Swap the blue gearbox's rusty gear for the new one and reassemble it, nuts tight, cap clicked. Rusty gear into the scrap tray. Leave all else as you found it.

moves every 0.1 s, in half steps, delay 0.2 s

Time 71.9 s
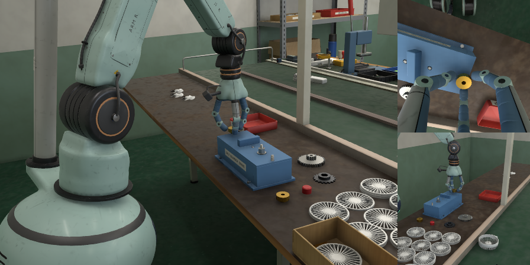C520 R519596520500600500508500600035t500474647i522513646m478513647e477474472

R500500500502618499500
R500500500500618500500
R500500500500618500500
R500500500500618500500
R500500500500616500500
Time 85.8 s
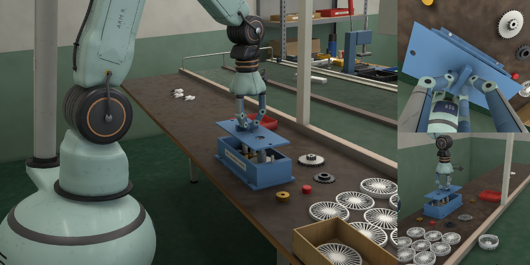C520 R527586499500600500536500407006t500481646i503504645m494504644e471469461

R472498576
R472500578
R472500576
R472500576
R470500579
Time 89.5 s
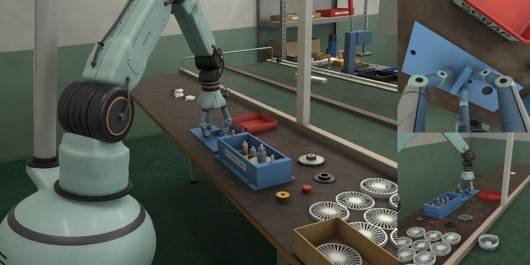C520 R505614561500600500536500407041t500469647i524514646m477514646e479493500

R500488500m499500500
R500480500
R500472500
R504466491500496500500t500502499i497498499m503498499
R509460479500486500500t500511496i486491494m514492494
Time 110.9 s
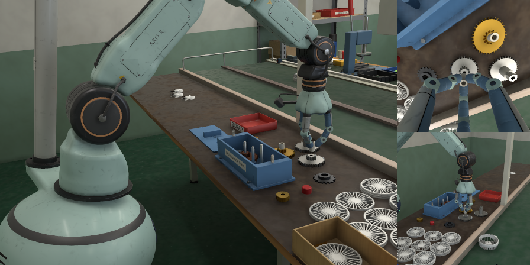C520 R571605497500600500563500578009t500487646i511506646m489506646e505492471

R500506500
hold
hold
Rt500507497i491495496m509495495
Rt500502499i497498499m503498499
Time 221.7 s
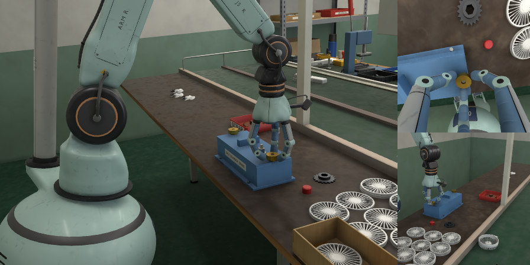C520 R539597468500600500500500400033t500475646i521512647m479512646e480471457

R500500500500382500500
R500500500500384500500
R500500500500382500500
R500500500500382500500
R500500500500382500500m499500501
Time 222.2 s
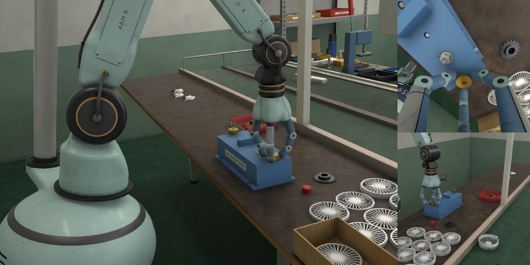C520 R539597468501600500590500456034t500475647i522512647m479512646e480471457

R500500500500384500500
R500500500498382501500m499500500
R500500500498382501500
R500500500500382500500
R502500499500382500500
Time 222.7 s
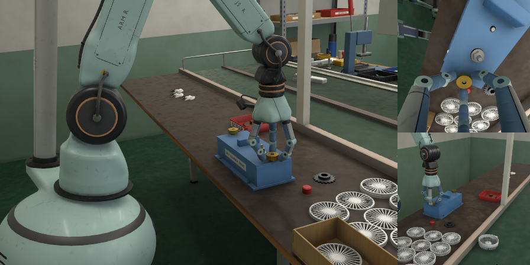C520 R539597468500600500580500560034t500475647i522512647m478512646e480471457

R500500500500382500500
R500500500500382500500
R500500500500382500500
R500500500500382500500
R500500500500380500500
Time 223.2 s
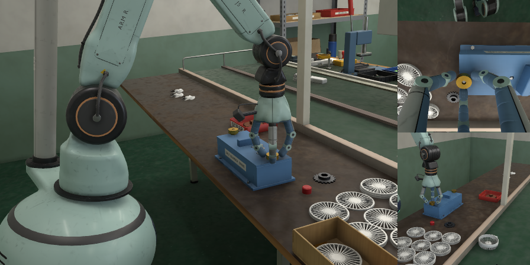C520 R539597468500600500494500600034t500475647i522512647m478512646e480471457

R500500500500382500500
R500500500499384498500t500505500i495497500m504498500
R500500500499384498500
R500500500500390500500t500505500i495497500
R500500500500432500500t500505500m504498500
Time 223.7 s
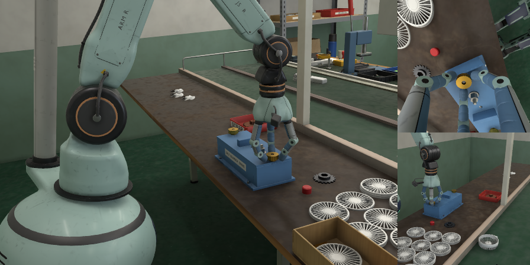C520 R539597468500600500408500538028t500478647i519511647m480511646e480471457

R500500500500476500500t500501499i499499499m504498500
Rt500504498i495497497m504498498
Rt500509496i488493494m510495495
R500500500500508500500t500514494i483490491m515492492
R500500500500546500500t500516492i481489489m518490490
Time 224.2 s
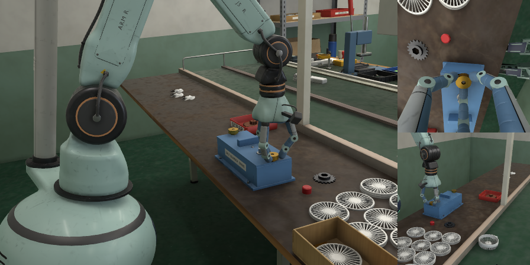C520 R539597468500600500400500508024t500480647i517510647m482510646e480471457

R500500500500588500500m518490490
R500500500500606500500t500516493i479490489m519488489
R500498500500610500500t500517491i476489486m521486486
R501498502500610500500t500519490i474487484m523485485
R501500502500610500500t500520489i473487483m525484483
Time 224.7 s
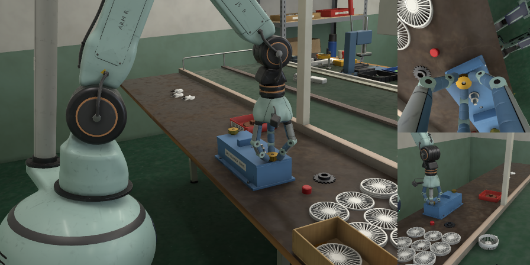C520 R539598467500600500433500574022t500481646i516509646m483511646e480471457

R500498500500610500500m524484484
R500498500500610500500
R502498499500610500500
R502498499500610500500
R502498499500610500500
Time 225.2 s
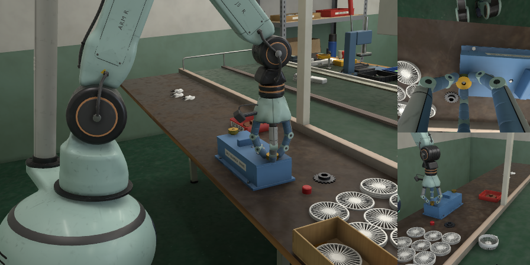C520 R539598468500600500530500595022t500482646i516508646m483510646e480471457

R502498499500610500500
R502498499500592500500
R501498498500576500500
R501498498500568500500t500520490i472488483
R501498498500568500500
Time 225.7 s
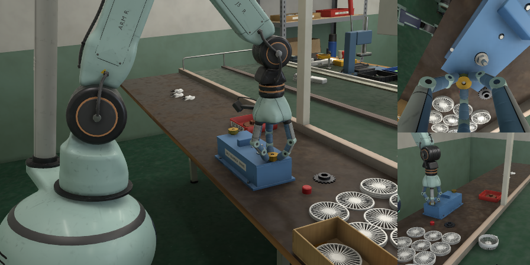C520 R539598468500600500596500529022t500482646i517508646m483510646e480471457

R501498498500566500500
R501498498500566500500
R501498498500566500500
R501498498500568500500i472489483m524483483
R499498496500568500500
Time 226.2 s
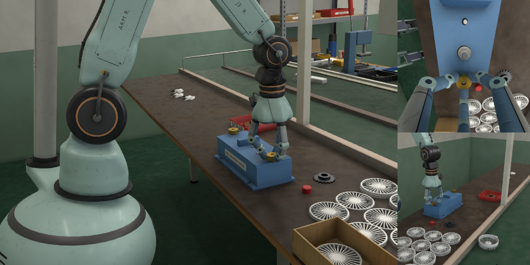C520 R539598468500600500595500468022t500481646i516508646m483510646e480471457

R499498496500568500500
R499498496500566500500
R499498496500566500500
R499498498500566500500i471491483m523482483
R499498498500564500500
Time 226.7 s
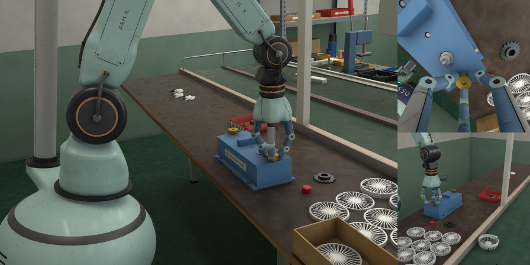C520 R539598468500600500558500418022t500481646i518506646m484511645e480471457

R499498498500550500500i469494483m521480484
R499498498498534501500
R500500500500498500500i468497483m519478484
hold
Ri468497483m519476484
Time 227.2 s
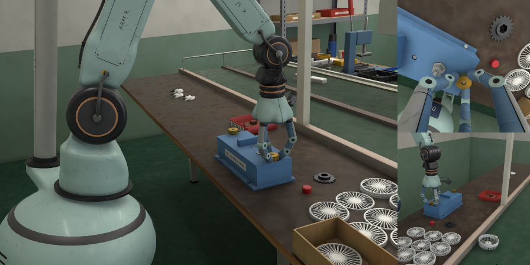C520 R540598468500600501536500407021t500482646i517506646m485512646e480472457

R499500498500500500500
hold
Rt500517491i472498486m518480486
Rt500507497i489497496m508492496
R498498499498502501500t500499500i501500500m500501500
R498490499t500497500i502502500m498501500
R500478500t500501500i499501500m499500500
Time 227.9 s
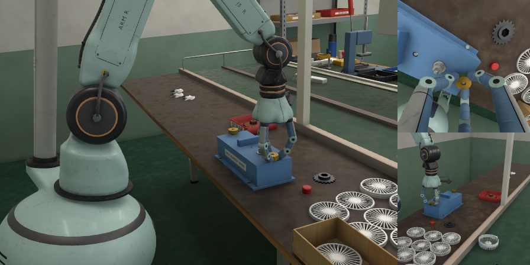C520 R540598468500600501537500407023t500481646i518506646m484512646e480471457

R502464499t500499500i500501500m498500500
R504456501t500494500i505504500m494503500
R521470500t500483500i514510500m485507500
R542490503t500484500i513511500m487506500
R566508504501504502500m490504501
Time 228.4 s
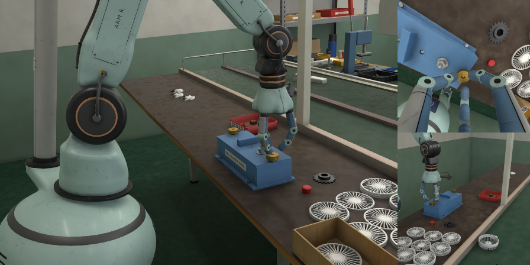C520 R540590468501600500536500407032t500476646i521509647m480514646e476470456

R585518507
R593532507500504500500
R593542505499504498500m499500500
R580550505499504498500
R561552504
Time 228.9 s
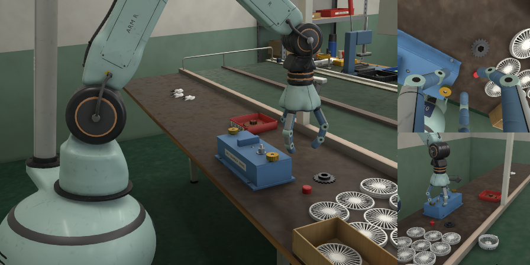C520 R563596470499600500533500406059t500462646i533519647m468519647e495480459

R538548502
R517542501
R504528501
hold
hold
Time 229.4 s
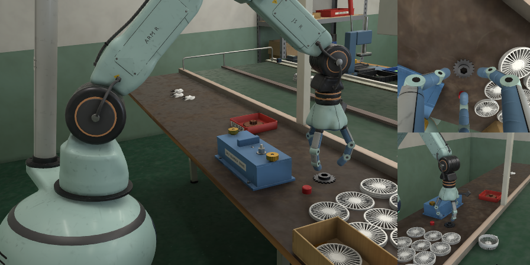C520 R572607470499600500532500405059t500462646i533519647m468519647e506489460

hold
R501508502500462500500
R501516502500428500500
R501522502500430500500
R501524502500452500500
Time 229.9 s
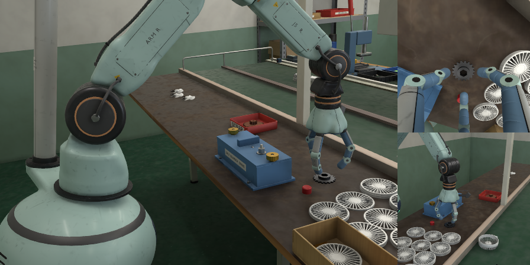C520 R573608470500600500550500413059t500462646i533519647m467519647e507490460

R501528502500474500500
R500526500t500505500i495498500m504497500
R500516500
R500506500i495497500m504497500
Rt500505500i495497500m505497500
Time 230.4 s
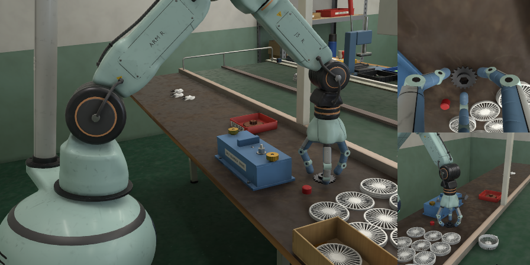C520 R573615471500600500574500433055t500465646i531518647m469518647e509493461

Rt500505500i495497500m505497500
Ri495497500m505497500
Rt500501500i497498499m503498499
Rt500505498i492496497m507496497
Ri493496497m507496497
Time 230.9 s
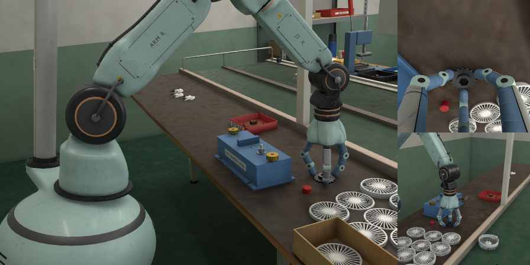C520 R573615471500600500574500432043t500470647i526515647m474515647e509493461

R500500500t500507498i492495497m509495497
R500498500i492495497m509495497
R500494500t500505499i491495497m510495497
R498488501t500506498i489495496m510494496
R494472502500502500500t500507498i488494496m511494496
R488452503500504500500t500508497i487494495m512493495
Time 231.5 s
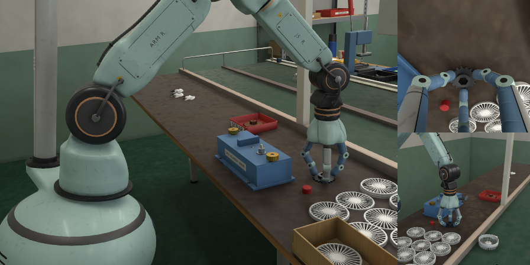C520 R573614471500600500574500432039t500473646i525513646m476513646e509492461

R469434507500512500500t500509497i486493495m513493495
R447426513500522500500
R432430517500530500500
R423442522501534502500
R413456524501536502500
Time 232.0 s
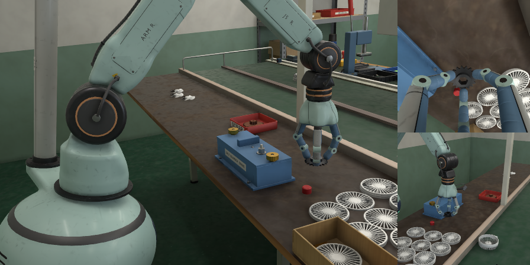C520 R564599473501600500565499424039t500473646i525512646m476514646e495480460

R409464523501538502500
R411474523501538502500
R422486520501534502500
R444500516501524502500
R465512510501514502500
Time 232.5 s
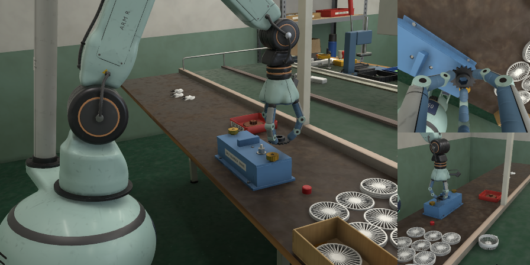C520 R539588479501600500533500405039t500473646i525512646m477514646e475470458

R485522504
R496526501
R498516501
hold
R500500500
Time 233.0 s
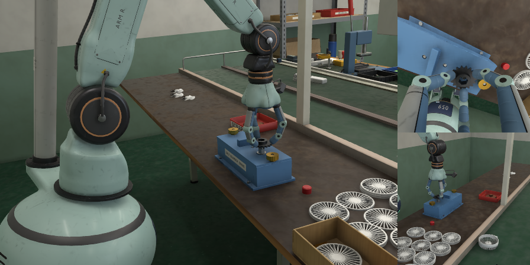C520 R534593481500600500527500404039t500473646i525512646m477514646e475470459

hold
hold
hold
R499502498500502500500
R499504496499506498500
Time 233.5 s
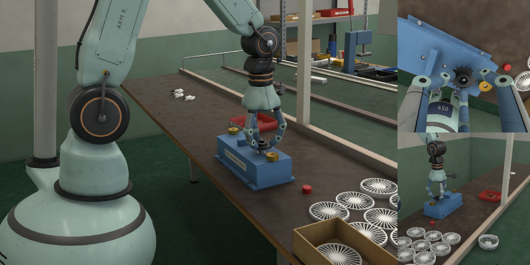C520 R534593481500600500527501404039t500473646i525512646m477514646e476470459

R499506496498508499500
R499508498
R500508500
R500500500
hold
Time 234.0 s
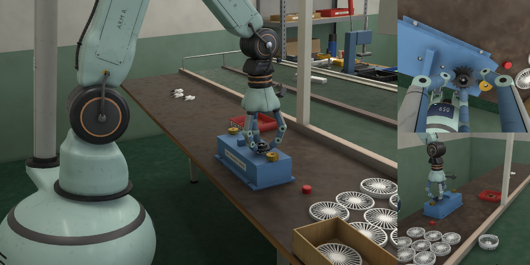C520 R534594480500600499523499403039t500473646i525512646m477514646e476470459

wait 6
R500502500
hold
hold
hold
R500500500
R500498500
R499498498
R498498501
R499496502
hold
R501500502
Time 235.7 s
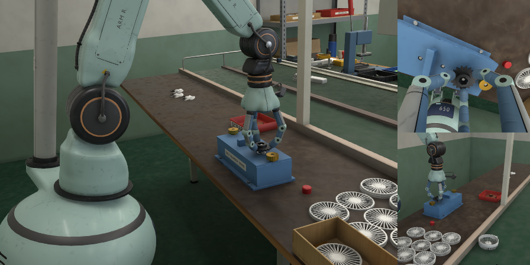C520 R534594480500600499523499403039t500473646i525512646m477514646e475470459

R500504500
hold
R500502500
R500502500
R500504500
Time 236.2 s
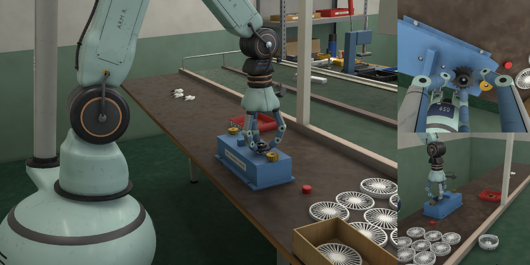C520 R534594480501600499523499403039t500473646i525512646m477514646e476470459

hold
R500502500
R502500499
R504498501
R504498499
R501496498
hold
R499500498
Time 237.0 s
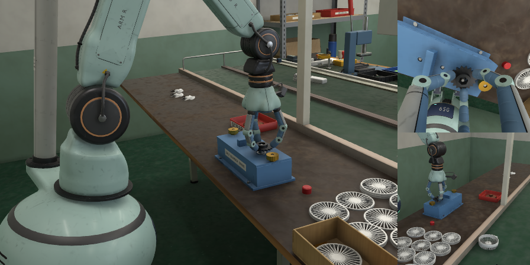C520 R535594480500600499523499403039t500473646i525512646m477514646e476470459

hold
R500502500
R500502500
R500502500
R500502500
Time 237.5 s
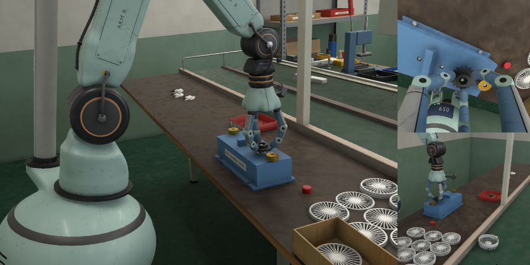C520 R535594480500600500523499403039t500473646i525512646m477514646e476470459

R500504500
hold
R498500501
R498498499
R498500499
R498498499
R498496501
R498498501
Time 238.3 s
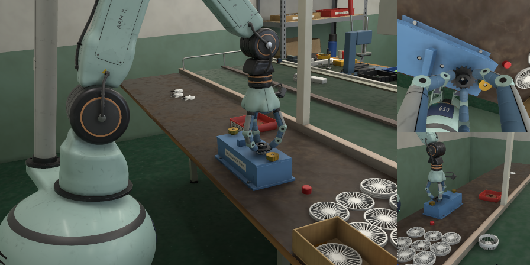C520 R534594479500600499523499403039t500473646i525512646m477514646e476470459

hold
R500502500
R500504500
hold
R500502500
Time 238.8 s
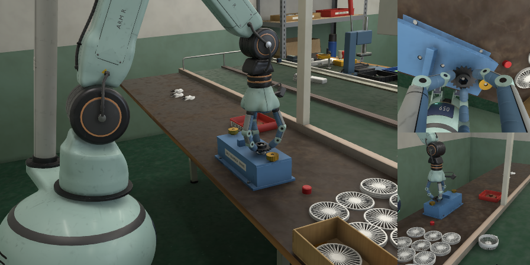C520 R534594479500600499523499403039t500473646i525512646m477514646e476470459

hold
R498500501
R499498502
hold
R501498504
R501498504
hold
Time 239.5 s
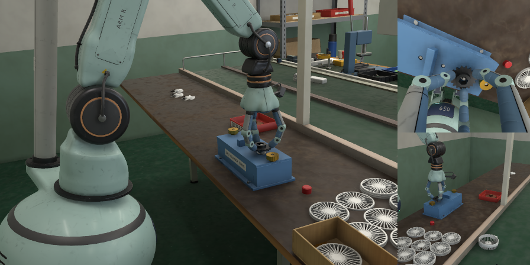C520 R534594480500600499523499403039t500473646i525512646m477514646e475470459

R500500500
R500502500
hold
R500502500
R500502500
R500504500
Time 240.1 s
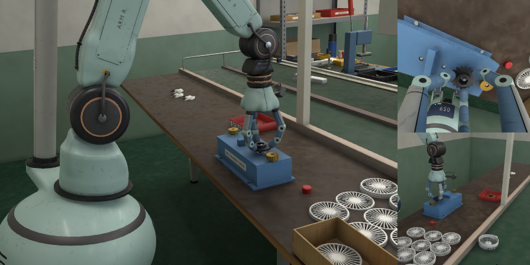C520 R534594480501600499523499403039t500473646i525512646m477514646e476470459

hold
R500500500
R502500499
hold
R504496501
hold
R502500499
R500504500
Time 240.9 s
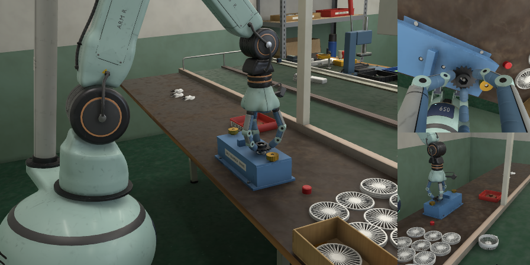C520 R534594480500600499523499403039t500473646i525512646m477514646e476470459

hold
R498502501
R500502500
R502502499
R502504501
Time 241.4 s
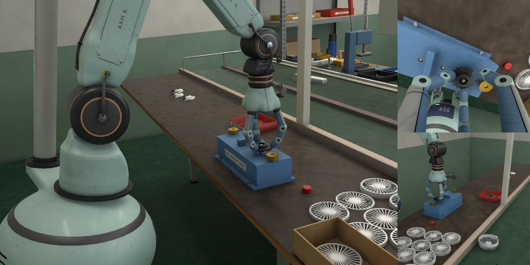C520 R534595480500600499523499403039t500473646i525512646m477514646e476470459

hold
R500502500
R500502500
R500504500501500502500
hold
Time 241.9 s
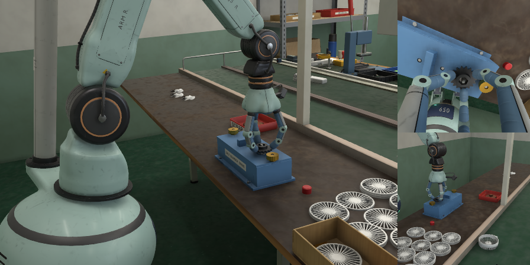C520 R535595480500600499523499403039t500474646i525513646m476514646e477471460

R500502500
R500502500
R500504500
hold
R500502500
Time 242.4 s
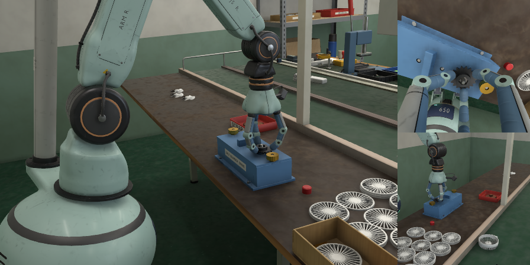C520 R535596480500600500523500403039t500473646i525513646m476514646e478471460

R500502500498500501500
R500502500
R501502502
R500502500
R500502500
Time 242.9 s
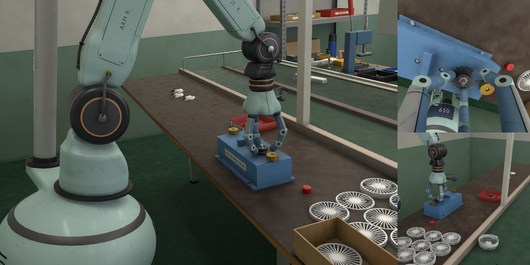C520 R535597480499600499523499403039t500473646i525513646m476514646e478471460

R500504500
hold
R500504500
hold
hold
R500502500
